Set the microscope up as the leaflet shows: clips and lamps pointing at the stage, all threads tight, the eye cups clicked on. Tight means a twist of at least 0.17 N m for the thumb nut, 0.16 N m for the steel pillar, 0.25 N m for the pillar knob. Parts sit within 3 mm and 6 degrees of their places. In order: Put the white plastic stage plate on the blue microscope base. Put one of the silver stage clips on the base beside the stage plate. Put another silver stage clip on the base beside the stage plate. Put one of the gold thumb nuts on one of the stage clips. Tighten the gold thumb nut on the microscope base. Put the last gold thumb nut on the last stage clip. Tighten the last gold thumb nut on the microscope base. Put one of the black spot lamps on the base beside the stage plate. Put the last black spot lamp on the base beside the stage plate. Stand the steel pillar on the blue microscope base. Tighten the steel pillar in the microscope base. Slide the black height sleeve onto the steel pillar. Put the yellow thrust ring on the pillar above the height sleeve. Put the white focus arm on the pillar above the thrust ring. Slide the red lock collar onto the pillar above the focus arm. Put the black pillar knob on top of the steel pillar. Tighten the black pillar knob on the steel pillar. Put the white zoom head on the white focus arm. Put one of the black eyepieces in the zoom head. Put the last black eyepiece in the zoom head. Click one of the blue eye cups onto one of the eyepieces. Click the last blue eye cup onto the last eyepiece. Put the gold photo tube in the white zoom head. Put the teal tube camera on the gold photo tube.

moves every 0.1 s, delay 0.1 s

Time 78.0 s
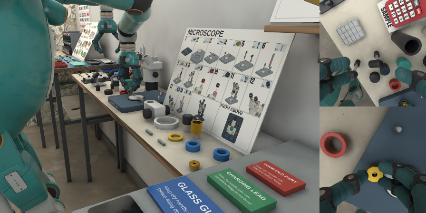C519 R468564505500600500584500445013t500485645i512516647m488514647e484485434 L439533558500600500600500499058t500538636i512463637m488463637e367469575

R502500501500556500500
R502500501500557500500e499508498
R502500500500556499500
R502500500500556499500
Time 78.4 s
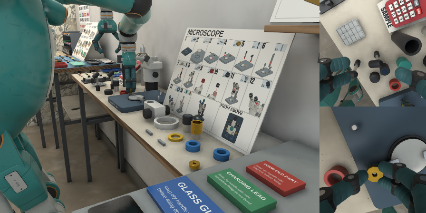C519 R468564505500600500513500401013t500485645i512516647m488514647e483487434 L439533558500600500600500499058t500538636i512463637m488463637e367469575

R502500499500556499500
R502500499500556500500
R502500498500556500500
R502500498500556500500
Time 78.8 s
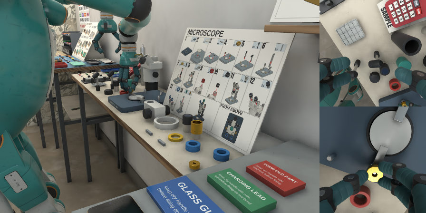C519 R469564505500600500433500425013t500485645i512516647m488514647e483490433 L439533558500600500600500499058t500538636i512463637m488463637e367469575

R501500498500556499500
R501500498499556499500
R500500498499556500500
R500500497500556500500
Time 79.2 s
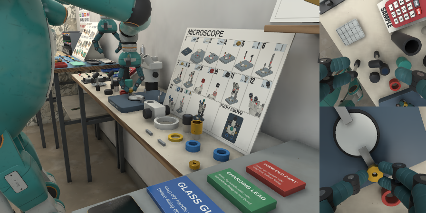C519 R469564505500600499400500501013t500485645i512516647m488515647e483492432 L439533558500600500600500499058t500538636i512463637m488463637e367469575

R499500497500557499500
R499500498500552499500
R499500498500532500500
hold
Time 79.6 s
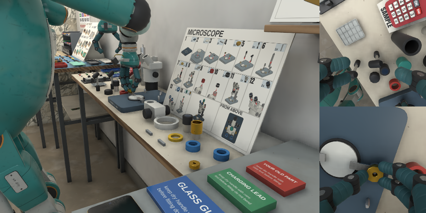C519 R469564504500600500434500575013t500485645i512516647m488515647e482496431 L439533558500600500600500499058t500538636i512463637m488463637e367469575

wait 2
Rt500510496i500491497m500491497
Rt500501500i500499500m500499500
Rt500498500i500501500m500501500
Rt500497500i500502500m500502500
Rt500496499i500503499m500503499
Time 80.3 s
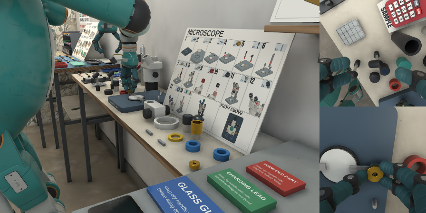C519 R469563504500600500442500581016t500484645i512518647m488516647e482496430 L439533558500600500600500499058t500538636i512463637m488463637e367469575

R500501500500500500500t500493500i500506499m500508499
Ri500507499m500508499
R499500500t500495501i500505500
Ri500501500m500502500
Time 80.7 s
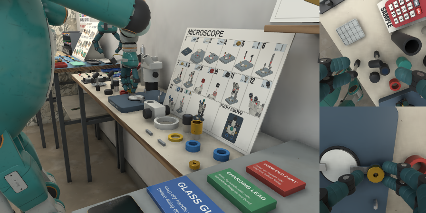C519 R469564504500600500442500582028t500478645i512523646m488523646e482496430 L439533558500600500600500499058t500538636i512463637m488463637e367469575

hold
R501500500500487500500t500499500m500499500
R501500501500464500500
R501499502500449500500
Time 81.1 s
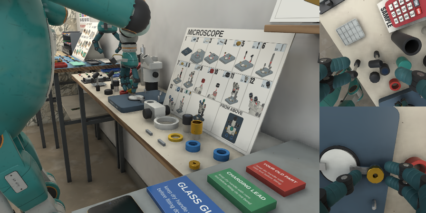C519 R469564504500600500436500577032t500476645i512524646m488525646e483496430 L439533558500600500600500499058t500538636i512463637m488463637e367469575

R500500502500445501500
R500500501500444501500
R500500501500444500500
R500500502500444500500
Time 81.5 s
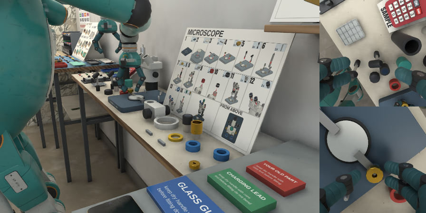C519 R469564505500600499400500506032t500475645i512524646m488524646e483492432 L439533558500600500600500499058t500538636i512463637m488463637e367469575

R499500502500444500500
R499499501500444500500
R499500500500444500500
R499500500500444501500
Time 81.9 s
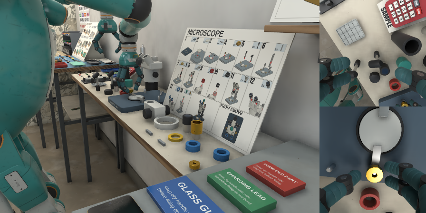C519 R469564505501600500430500428032t500475645i512524646m488524646e483489433 L439533558500600500600500499058t500538636i512463637m488463637e367469575

R499500501500444501500
R499500501500444500500
R498500500500443500500
R498499500500443500500
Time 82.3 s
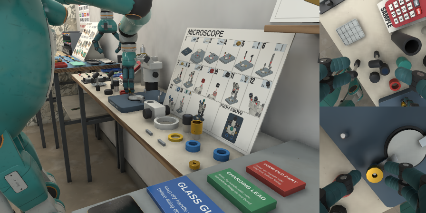C519 R469564505501600500508500400032t500475645i512524646m488524646e484487434 L439533558500600500600500499058t500538636i512463637m488463637e367469575

R499500499500444500500
R499500498500445501500
R499500499500445501500
R500500499500444500500
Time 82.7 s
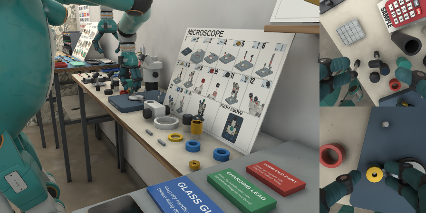C519 R468564505501600500581500441032t500475645i512524646m488524646e484485434 L439533558500600500600500499058t500538636i512463637m488463637e367469575

R500500498500443500500
R500500498500444501500
R500500499500444501500
R501500499500443500500
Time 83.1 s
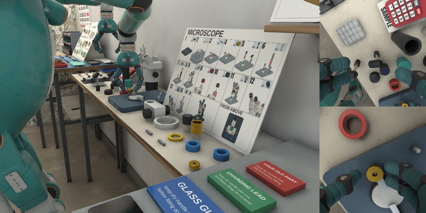C519 R468564504500600501597500523032t500475645i512524646m488524646e485483434 L439533558500600500600500499058t500538636i512463637m488463637e367469575

R502500499500444500500
R501500499500457500500
R500500500500480500500
R500500500t500505500i500496500m500496500
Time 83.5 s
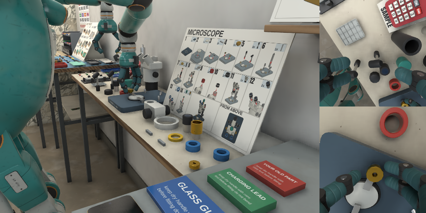C519 R468564504500600501553500585032t500475645i512524646m488524646e485482434 L439533558500600500600500499058t500538636i512463637m488463637e367469575

hold
Ri500496500m500496500
Rt500505500i500496500m500496500
Rt500505500i500496500m500496500
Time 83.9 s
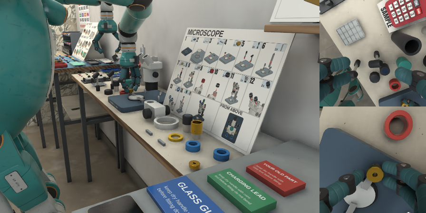C519 R468564504500600501549500587024t500480645i512520646m488521646e485482434 L439533558500600500600500499058t500538636i512463637m488463637e367469575

Ri500496500m500496500
Ri500501500m500496500
Rt500504499i500498500m500498500
Rt500512495i500491497m500493497
Rt500518492i500485495m500487495
R500500500500512500500t500514494i500488496m500489496
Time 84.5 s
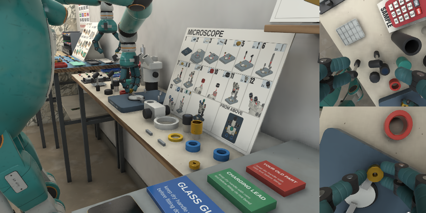C519 R468564504500600501550500587017t500484645i512518647m488518647e485482434 L439533558500600500600500499058t500538636i512463637m488463637e367469575

R499499501500535500500t500514494i500488496
R499500501500551500500
R499500501500555500500t500515494m500489496
R500500502500556499500t500517492i500487495m500487495
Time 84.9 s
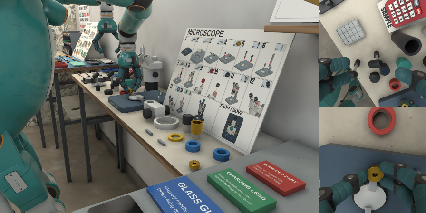C519 R468564504500600501583500556016t500485645i512517646m488517646e485482434 L439533558500600500600500499058t500538636i512463637m488463637e367469575

R500500502500557499500t500519491i500485494m500486494
R500499501500556500500t500520490i500484494m500485494
R501499501500557500500
R501500501500557500500
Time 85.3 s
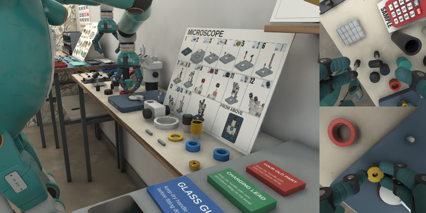C519 R468564505500600501597500474015t500485645i512517646m488517646e484484434 L439533558500600500600500499058t500538636i512463637m488463637e367469575

R502500501500556499500t500520491
R502499501500556499500
R502499500500556500500
R502500500500556500500e499508498
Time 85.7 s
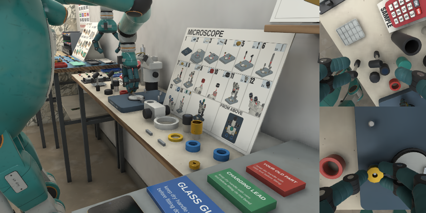C519 R468564505501600500544500410014t500485645i512516646m488517646e484486434 L439533558500600500600500499058t500538636i512463637m488463637e367469575

R501500499500556500500
R501499499500557499500
R501500499499556499500
R501500499500556500500
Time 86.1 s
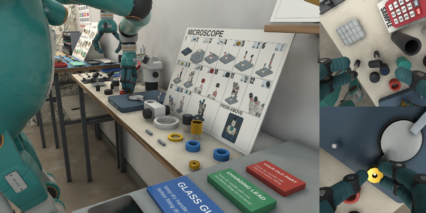C519 R469564505501600500460500408014t500485645i512515646m488517646e483488434 L439533558500600500600500499058t500538636i512463637m488463637e367469575

R501500499500556500500
R500500499500556500500
R500500498500557499500
R500500498500556499500
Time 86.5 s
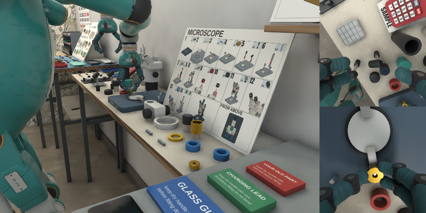C519 R469564505500600499405500470014t500485645i512515646m488517646e483491433 L439533558500600500600500499058t500538636i512463637m488463637e367469575

R500500499500556500500
R500500499500556500500
R499499499500556500500
R499500499500544499500
